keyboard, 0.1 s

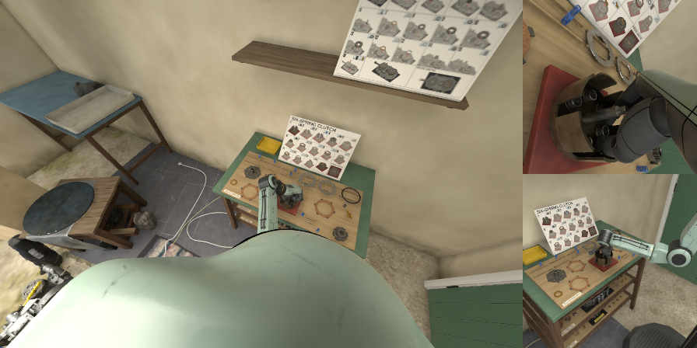R 178 871 438, 23 93 -29, 83 -3 55, 11, tips 20 35 149, 21 77 150, 8 53 82, -13 49 77. Base. Camera 926, 0 81 59, 100 0 0

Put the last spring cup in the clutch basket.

> d1 r1 x1 middle 0 0 1
